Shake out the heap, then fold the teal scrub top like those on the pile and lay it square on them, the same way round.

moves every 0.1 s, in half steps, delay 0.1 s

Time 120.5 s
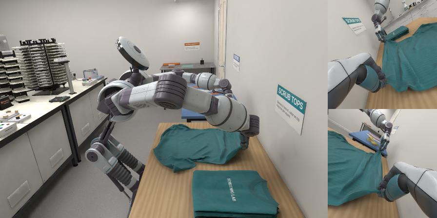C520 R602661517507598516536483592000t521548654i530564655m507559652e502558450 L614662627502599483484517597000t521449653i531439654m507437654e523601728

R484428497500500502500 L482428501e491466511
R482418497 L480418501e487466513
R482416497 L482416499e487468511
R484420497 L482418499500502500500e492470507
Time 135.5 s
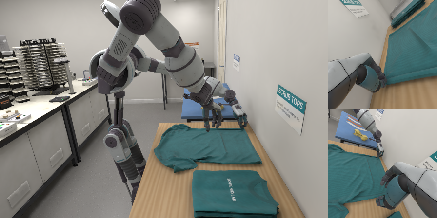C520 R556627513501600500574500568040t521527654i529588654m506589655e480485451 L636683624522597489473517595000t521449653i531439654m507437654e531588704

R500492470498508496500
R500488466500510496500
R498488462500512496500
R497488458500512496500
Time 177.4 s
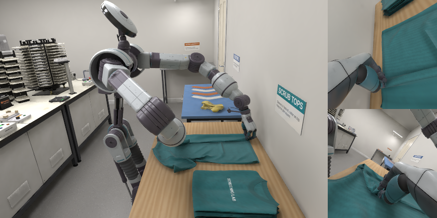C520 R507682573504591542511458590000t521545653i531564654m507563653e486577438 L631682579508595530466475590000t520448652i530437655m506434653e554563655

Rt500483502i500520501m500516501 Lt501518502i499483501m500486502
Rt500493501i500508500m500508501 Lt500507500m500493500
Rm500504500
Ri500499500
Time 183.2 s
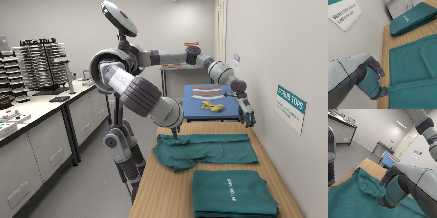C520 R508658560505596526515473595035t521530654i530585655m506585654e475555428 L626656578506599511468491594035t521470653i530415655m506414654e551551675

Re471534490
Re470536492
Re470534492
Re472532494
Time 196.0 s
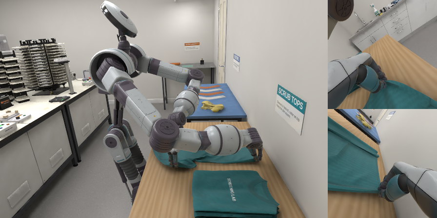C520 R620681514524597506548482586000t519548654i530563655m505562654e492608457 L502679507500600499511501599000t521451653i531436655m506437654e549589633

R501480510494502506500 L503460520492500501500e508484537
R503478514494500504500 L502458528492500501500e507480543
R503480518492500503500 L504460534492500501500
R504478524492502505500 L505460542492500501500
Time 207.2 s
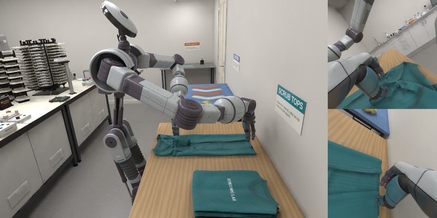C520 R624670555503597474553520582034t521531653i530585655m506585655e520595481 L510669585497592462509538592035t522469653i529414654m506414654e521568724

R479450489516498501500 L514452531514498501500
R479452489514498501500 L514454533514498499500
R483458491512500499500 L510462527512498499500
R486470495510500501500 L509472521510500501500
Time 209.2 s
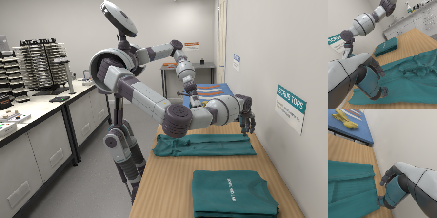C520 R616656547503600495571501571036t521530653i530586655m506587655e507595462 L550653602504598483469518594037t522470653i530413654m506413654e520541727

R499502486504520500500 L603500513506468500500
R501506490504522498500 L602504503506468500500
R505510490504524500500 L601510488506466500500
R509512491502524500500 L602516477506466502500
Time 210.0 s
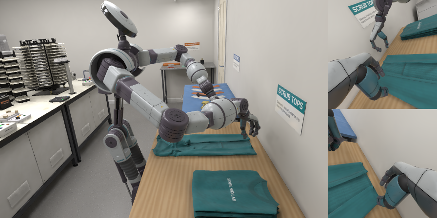C520 R618659542502600500589498545036t521530653i530586655m506587655e503598461 L591656600505600493430509571037t522470653i530413654m506413654e530551716

R508512495500524500500 L602516475506466500500e542528433
R508516493502524500500 L598522474506466502500e543528429
R510524493502524500500 L596530474504466502500e543530425
R516534493500524500500e507516516 L588544474504470502500
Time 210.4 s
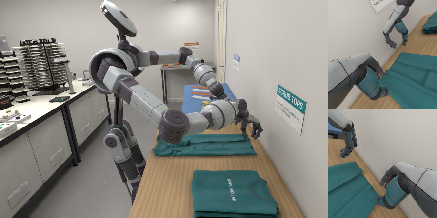C520 R620662541501600500596499529036t521530653i530586655m506587655e503601463 L612660596503600497415504553037t522470653i530413654m506413654e539556703

R520556493500522500500 L578562477504474502500
R522560495500520500500 L561568480504478502500
R518554497500516500500 L545562485502484502500
R512530499498510500500 L529538490502490500500
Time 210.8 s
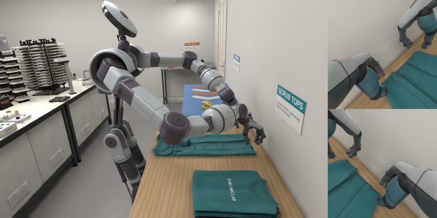C520 R623671540500600501599499514036t521530653i530586655m506587655e504606467 L627671592500600499406500535037t522470653i530413654m506413654e546563688

R504512498
R498504500 L500504498
R496502502500500498500
R498502502
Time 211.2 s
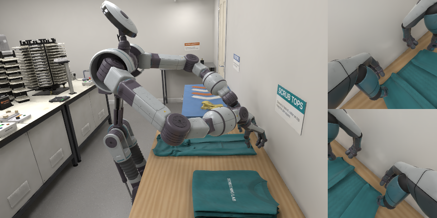C520 R625675540500600501600499509036t521530653i530586655m506587655e505608470 L631675591500600500405500531037t522470653i530413654m506413654e547567683

hold
hold
hold
R502506502 L500506500
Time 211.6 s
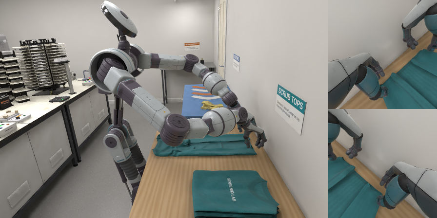C520 R625675540501600501600499509036t521530653i530586655m506587655e504608470 L631676591500600500405500531037t522470653i530413654m506413654e547567683

R502514502 L502514500
R504524506 L504526498
R505530508 L506532498e501516486
R505534508 L504536498e501518486
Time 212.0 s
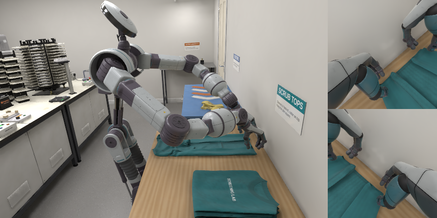C520 R625678540501600501600499509036t521530653i530586655m506587655e505609471 L632678591500600500405500531037t522470653i530413654m506413654e547569682

R502534502 L502532500e501518488
R500528500 L500528500e499518492
R500520500 L500520500e498514496
Le498508498
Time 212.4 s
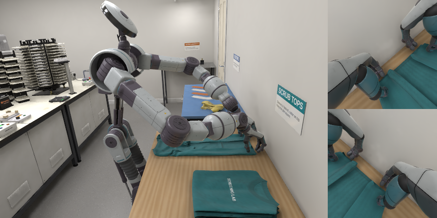C520 R626684541501600501600499509036t521530653i530586655m506587655e505612474 L632685591500600500405500531037t522470653i530413654m506413654e548573679

hold
Rt500499500 L500504500t500501500
hold
hold
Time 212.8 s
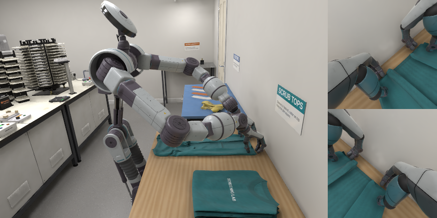C520 R626685541501600501600499509036t521530653i530586655m506587655e505612474 L632686591500600500405500531036t521470653i530413654m506413654e547574679

hold
Rt501498501
Ri500499500m500499500 Li500499501m500501500
R500504500t501502501i500495500m500495500 L500504500t500498500i500503500m500504500
Rt500504500m500494500 Lt500497500i500504500m500505500
R498506500t500505500i500495500m500494500 L498504502i500506500m500505500
R498506500t501505500i500494500m500494500 L498504502t501497500m500505500
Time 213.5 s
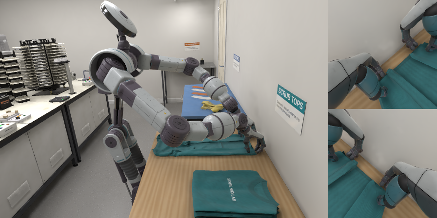C520 R626685541501600501600499509031t521532653i530583655m506583655e505612474 L632686591500600500405500531033t521469653i529415654m506417654e547574679

R498504500t501505500m500494500 L498504502t501497500i500504500m500505500
R498506500t501505500i500494500m500494500 L498504500i500505500m500505500
R498506500t501506500i500494500m500494500 Lt501498501i500505500m500505500
R498506500t501506500i500494500m500494500 L498504500t501497501i500505500m500505500
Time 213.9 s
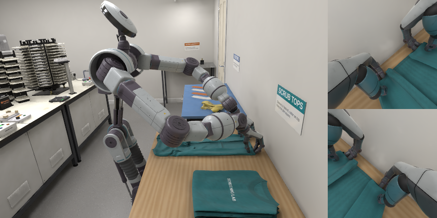C520 R625685541501600501600499509021t520535654i530577655m506576655e504612474 L631686591500600500405500531024t521466653i529420655m506422655e547574680

R498506500t501507500i500494500m500494500 Li500506500m500505500
Rt501507499i500494499m500494499 L498504500t501495500i500506500m500505500
R498506500t501508499i500493499m500494499 L498504500t501495500i500506500m500505500
Rt501503499i500494499m500494499 L498504500t501494500i500506500m500506500
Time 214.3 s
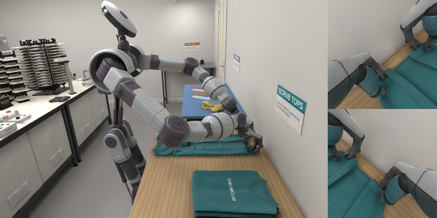C520 R624685541501600501600499509009t520540654i530570655m505569655e504612473 L630685591500600500405500531015t521463653i529427655m506428655e547574680

R498506500i500495500m500495500 L498504500t501494500i500507500m500506500
Ri500495500m500495500 L498506500t501493499i500507499m500506499
Ri500495500 L498506500t500493499i500508499m500506499
Rt502510497i500494497m501497498 Lt501496499m500502499
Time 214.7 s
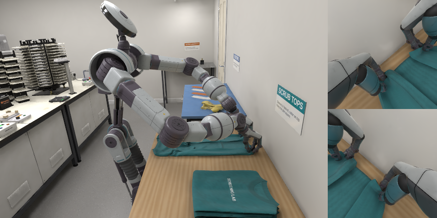C520 R624685542501600501600499509002t520542653i530565655m505564655e503613473 L630685591500600500405500531005t521459654i529433655m506434655e547574681

Rt503525492i499485493m501492495 Lt502482494i500512495m500505497
Rt505537485i498479489m501488493 Lt504469488i499521490m501510495
Rt505538484i498479489 Lt505462484i499525488m501512494
R500504498t505538484 Li498525488
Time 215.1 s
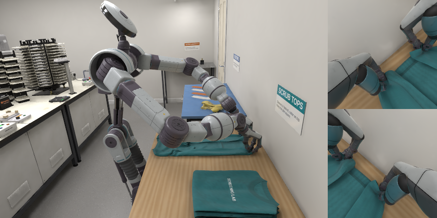C520 R624685542501600501600499509000t521543653i530561654m505560653e503613473 L630686591500600500405500531000t521456653i530436655m506438653e547574681

Ri497476488
R500504498 Li499526488
Ri497474488m503491496 L502504500t505464484
R500498498 L500498500
R500488498 L500488500t505463484m501511495
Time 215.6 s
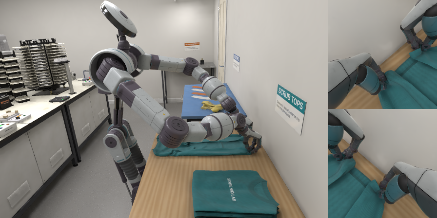C520 R623685542501600501600499509000t521547653i531564655m504558653e503613473 L630685591500600500405500531000t521455653i529436655m506439653e547574681

R498476500t505535484 L498476502e501482510
R496466500m501490494e503482486 L496466502i499526487e501474512
R492464499 L492464501m500511494e499474514
R488464501 L488464501t505462483i499527487e497476514
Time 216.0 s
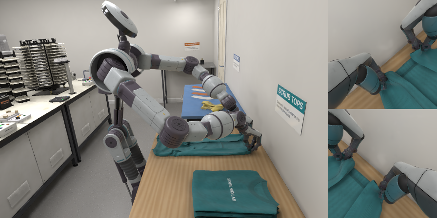C520 R623681541501600501600499509000t522546653i531564655m507559654e503611471 L629681591500600500405500531000t521455653i529436655m507439654e547571683

R486468503t503536484 L486466501e497478516
R486468501m496489494 L486470501e497480516
R488476501 L490476501e497484514
R492480501 L492482501e497488510
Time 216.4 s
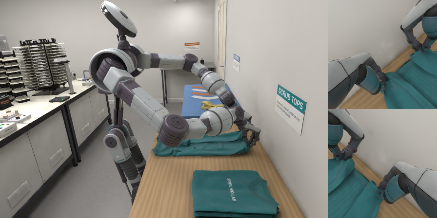C520 R621674542502600501600498509000t523546653i531564655m509560654e503608468 L627674591500600500405500531000t521454653i530436655m504442653e546566686

Ri498473487 L496490502e500492506
R498498500 Le500498502
Ri498473487 L498504500
hold
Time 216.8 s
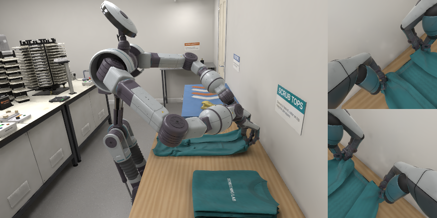C520 R619671542501600501600499509000t521547653i530564655m504557653e502607467 L626671592500600500405500531000t521454653i530436655m504442653e546565688

hold
hold
hold
R498504500 L500502500
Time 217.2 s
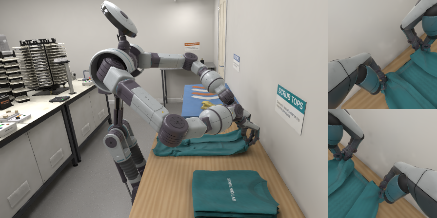C520 R619671542501600501600499509000t522547653i530564655m504557653e502607467 L626671591500600500405500531000t521454653i530436655m504442653e546565687

R498504500
hold
hold
hold
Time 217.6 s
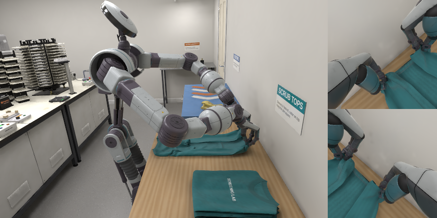C520 R619671542501600501600499509000t522547653i530564655m504557653e502608466 L626671591500600500405500531000t521454653i530436655m504442653e546565687

L500502500
hold
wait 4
R492486501 L490486501498500498500
R482470503500500498500 L480470503498500496500
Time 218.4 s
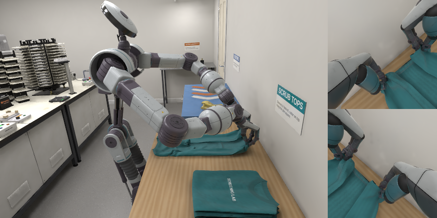C520 R619671542501600501600499509000t522547653i530564655m504557653e502608466 L626671591500600500405500531000t521454653i530436655m504442653e546565687

R468446502500500494500 L468446504498500494500e488474535
R458436503501500492500 L460434505498500494500e485466539
R456428503501500492500 L454426505496500494500e483464545
R454430505500500494500 L451430507498500494500e479470545
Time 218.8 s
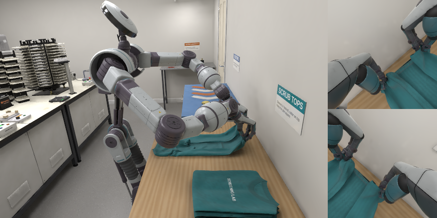C520 R613660542506600501599494509000t522547653i530564655m504557653e499606461 L619660592505600499405505531000t521454653i530436655m504442653e544561694

R448438505500500494500 L445438507498500494500e479476545
R439444508500500494500 L437444506498500494500e477480545
R431454506500500494500 L429452507496500494500e475486544
R433452508500500494500 L431450508496500494500e475486542
